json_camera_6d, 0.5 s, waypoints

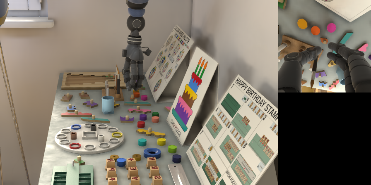R -35 -31 1968, -8 97 22, 47 24 -85, 15, tips 0 -20 177, 15 18 178, -15 18 178. Camera 648, 2 -95 -31
{"arm": {"position": [-0.035, -0.031, 1.968], "rotation": [0.878, -0.034, 0.478, 0.472, 0.236, -0.850], "gripper": 0.015, "thumb": [0.000, -0.020, 0.177], "index": [0.015, 0.018, 0.178], "middle": [-0.015, 0.018, 0.178]}}

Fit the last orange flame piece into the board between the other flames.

{"arm": {"position": [-0.035, 0.001, 1.978], "rotation": [0.878, -0.034, 0.478, 0.472, 0.236, -0.850], "gripper": 0.016, "thumb": [0.000, -0.020, 0.177], "index": [0.015, 0.018, 0.178], "middle": [-0.015, 0.017, 0.178]}}
